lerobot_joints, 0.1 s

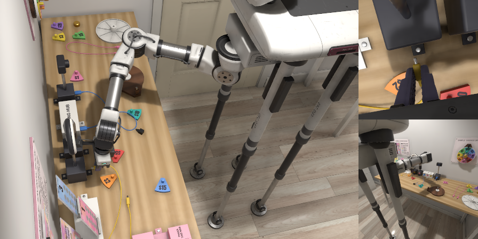R joints 32 95 -104 101 -97 72 -108, 765 149 51, 18 -1 -98, -2 -100 0, 11. Torso joints 654. Camera 837 941 1408, -26 -55 -79, -95 28 11
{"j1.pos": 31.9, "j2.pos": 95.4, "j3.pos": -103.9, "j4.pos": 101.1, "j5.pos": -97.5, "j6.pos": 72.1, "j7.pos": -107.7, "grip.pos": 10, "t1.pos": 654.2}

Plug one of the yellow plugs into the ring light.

{"j1.pos": 31.8, "j2.pos": 95.0, "j3.pos": -104.0, "j4.pos": 99.0, "j5.pos": -97.1, "j6.pos": 71.8, "j7.pos": -109.7, "grip.pos": 0, "t1.pos": 654.3}
